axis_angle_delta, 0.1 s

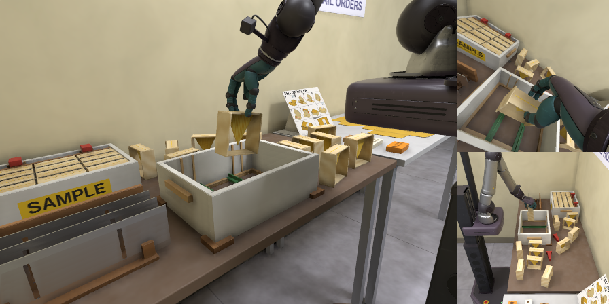R 363 247 1042, 4 18 -98, 100 -2 4, 35, tips 14 21 124, 24 71 125, 6 71 125, -10 43 56, -22 42 51. Base. Camera -129 680 1145, 75 -59 -31, -63 -78 -5

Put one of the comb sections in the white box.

position: -3.9 5.8 -0.2; rotation: 0.77 0.63 0.10 0.5; gripper: 2.0; thumb: 0.0 1.2 -0.2; index: -0.1 -0.5 -0.1; middle: 0.0 -0.7 -0.2; ring: 0.0 0.0 0.0; little: 0.0 0.0 0.0
